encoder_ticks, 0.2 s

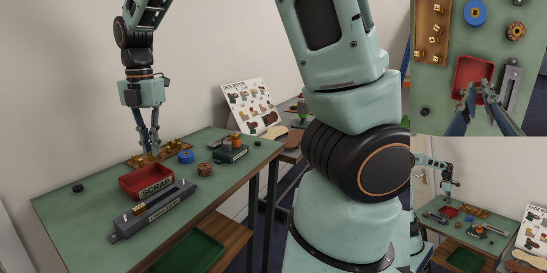R joints -32 19 -47 107 15 60 59, 465 -58 117, 1 0 -100, -98 -18 -1, 12. Torso joints 310. Base. Camera 92 330 343, 44 -82 -36, -89 -45 -5
1688,2259,1518,3268,2222,2732,2717,12,310,0,0,2048

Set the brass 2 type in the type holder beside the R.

1559,2194,1487,3349,2175,2704,2967,0,310,0,0,2048
